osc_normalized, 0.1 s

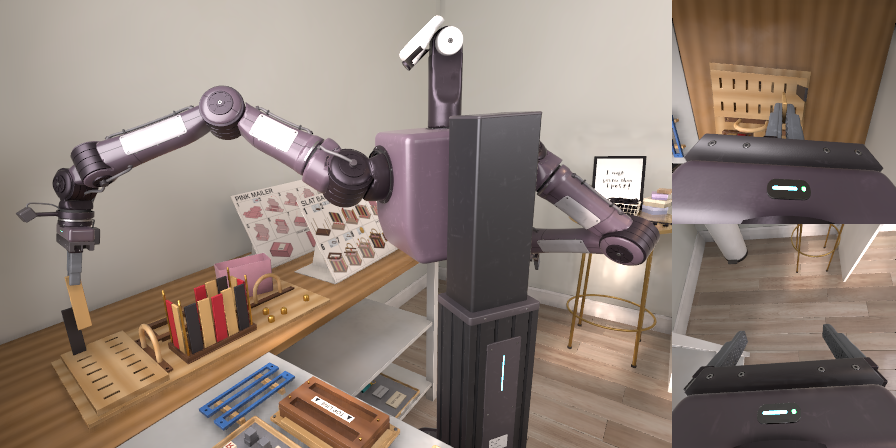R 322 -477 -5, 40 -55 -73, -81 -59 0, 110. L 228 820 220, -10 20 -97, 88 47 0, 5. Base. Camera -721 499 542, 92 -28 -27, -31 -95 -6

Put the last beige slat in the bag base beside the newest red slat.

[0.000, 0.000, 0.000, 0.000, 0.000, 0.000, -1.00, 0.003, -0.124, 0.116, 0.000, 0.000, 0.000, 1.00, 0.000, 0.000, 0.000]
